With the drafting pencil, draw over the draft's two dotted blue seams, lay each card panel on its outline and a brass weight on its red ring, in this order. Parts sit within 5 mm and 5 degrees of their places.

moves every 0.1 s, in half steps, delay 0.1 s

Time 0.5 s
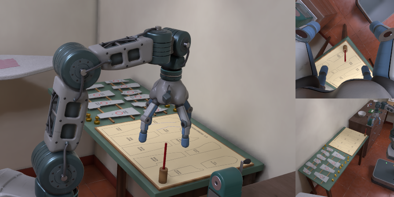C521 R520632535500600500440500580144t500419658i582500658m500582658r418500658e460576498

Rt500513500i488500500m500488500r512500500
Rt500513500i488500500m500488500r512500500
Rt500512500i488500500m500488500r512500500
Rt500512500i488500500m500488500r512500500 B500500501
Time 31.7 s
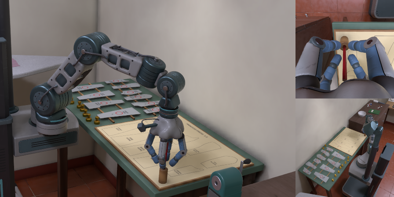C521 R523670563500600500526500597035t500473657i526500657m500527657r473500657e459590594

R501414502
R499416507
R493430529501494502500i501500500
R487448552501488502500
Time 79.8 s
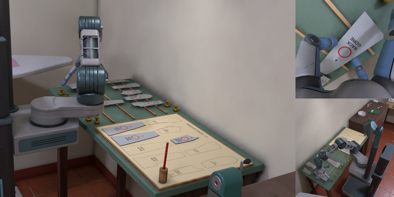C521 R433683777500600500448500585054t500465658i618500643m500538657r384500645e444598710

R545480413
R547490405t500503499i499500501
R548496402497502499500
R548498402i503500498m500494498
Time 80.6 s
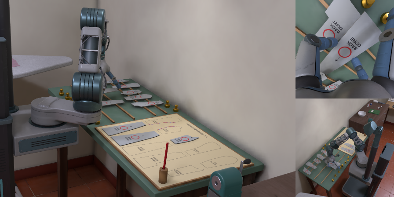C521 R453680737500600501449499586054t500465657i616500646m500538657r387500647e451584674

R549500404
R548500402498502501500
R548500402
R548500402498502501500
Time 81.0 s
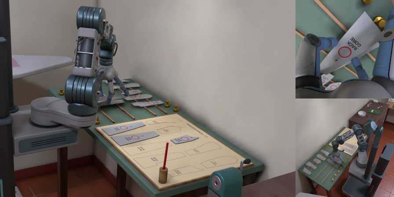C521 R464679716500600501450499587054t500465657i616500645m500538657r387500647e451579656

R549500404
R549498404499502498500
R548500402499504498500
R546500403
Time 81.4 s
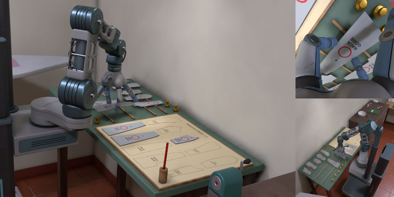C521 R474679695500600501451499587054t500465657i616500645m500538657r387500647e449577640

R549500404
R549500404498502501500
R548500402
R548500402497502499500
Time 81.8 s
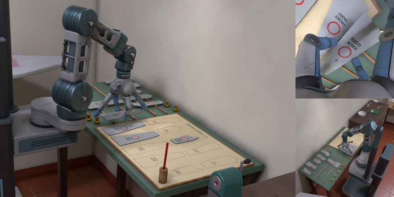C521 R485680674499600501453499588054t500465657i616500645m500538657r387500647e445576629

R548498402499502498500
R549500404
R549500404499502498500
R549500404
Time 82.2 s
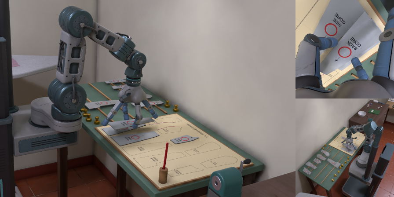C521 R495680652500600501453499588054t500465657i616500645m500538657r387500647e442576623

R546500403497502499500
R545506406e519510481
R545512413499502498500
R536520427
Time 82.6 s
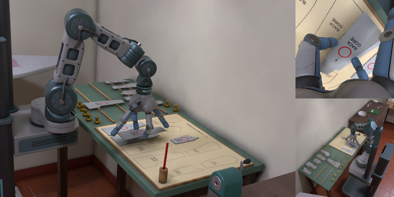C521 R506681629500600500455499589054t500465657i616500645m500538657r387500647e446577618

R528528447
R515530472
R504526491
R500514500
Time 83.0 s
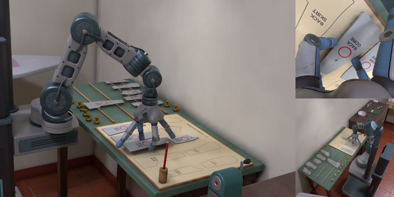C521 R510686622500600500455500589054t500465657i616500645m500538657r387500647e451579617

hold
hold
Rt500502499i501500499m500496499
Rt500501500i501500500m500499500
Rt500499500m500501500
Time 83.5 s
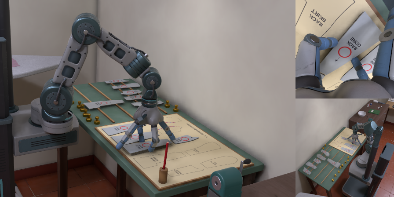C521 R510687622500600500455500589055t500464657i616500645m500538657r387500647e452580617

Rt500497500m500503500
Rt500496500m500504500
Rt500496500m500503500r499500499
Rt500497500i504500497m500501500r495500496
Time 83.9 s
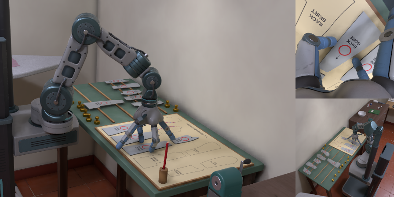C521 R510687622500600500455500589062t500460658i616500645m500542658r387500647e452579617

Ri506500495r492500494
R500498500i506500495r492500493
R499488503i505500496r494500495
R497476508i503500497r496500496
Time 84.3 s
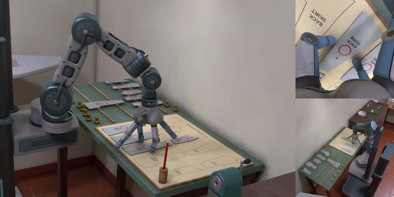C521 R510687622500600500455500589064t500459658i621500641m500542658r379500641e451579617

R487472527
R476474549t500497500m500502500
R463480572i501500499
R454488585501498502500
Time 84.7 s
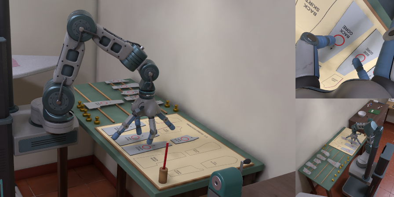C521 R506681630501600500455500589066t500457658i623500639m500542658r376500638e447578618

R451496591501496502500
R452500593m500501500
R452500593501496502500
R452500593
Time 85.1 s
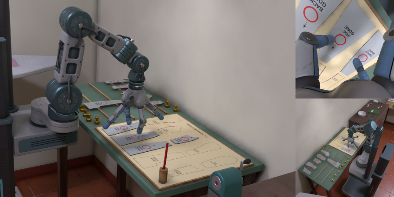C521 R496680649501600500453500588069t500456658i624500638m500544658r376500638e442576622

R452500593501496502500
R452500593500496500500
R452500593
R452500593501496502500
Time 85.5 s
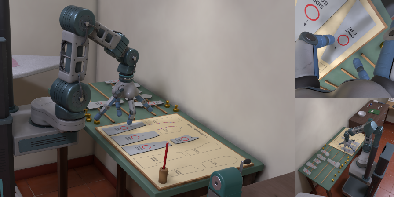C521 R484680672501600499451501587069t500456658i624500638m500544658r376500638e444575628

R452500593e516506539
R452500593503496501500
R451500591
R455500594501496502500
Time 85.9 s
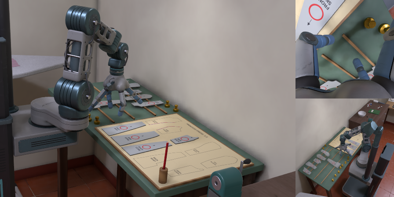C521 R475680690501600500449500586069t500456658i624500638m500544658r376500638e447576634

R455500594
R452500593500496500500
R453500591
R456500584
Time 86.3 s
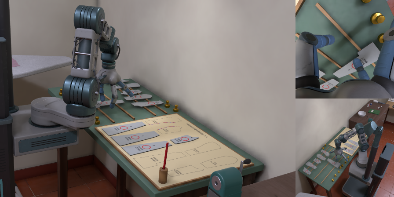C521 R464680710500600499447501585069t500456658i624500638m500544658r376500638e451578648

R463500572503498501500
R470500559
R479500543
R485500528e496510518
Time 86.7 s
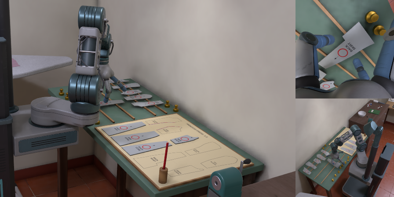C521 R457680725500600500446500584069t500456658i624500638m500544658r376500638e452580661

R493500513
hold
hold
hold
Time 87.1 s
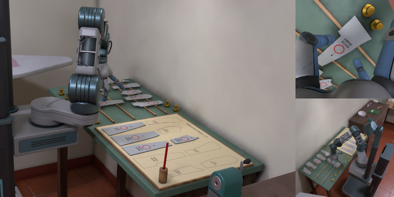C521 R456680728500600500446500584069t500456658i624500638m500544658r376500638e451581664

hold
R500512500
R501526502
R499534503
R498534501
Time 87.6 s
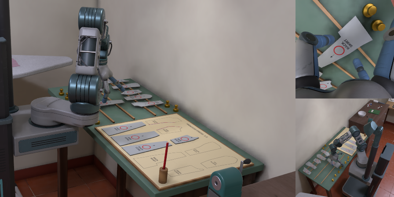C521 R456683728500600500446500584069t500456658i624500638m500544658r376500638e451582665

R499530498
R502520499
R502510499
hold
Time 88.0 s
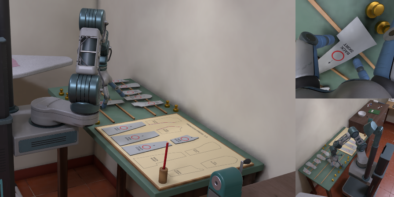C521 R456689728500600500446500584069t500456658i624500638m500544658r376500638e451583668

hold
Rt500505500m500495500
hold
Rt500505500m500495500
